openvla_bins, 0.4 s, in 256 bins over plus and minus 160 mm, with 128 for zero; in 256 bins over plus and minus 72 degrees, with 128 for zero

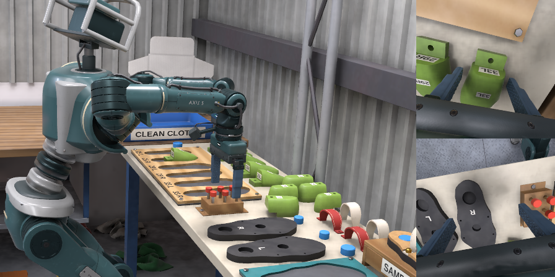R 43 116 1668, -5 97 25, -40 -25 88, 110. L 47 23 2398, -4 97 24, -34 -24 91, 77. Base. Camera 633, 5 -97 -24

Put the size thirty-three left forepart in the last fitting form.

128 128 128 128 128 128 255 128 131 128 128 128 128 86 128 128 128
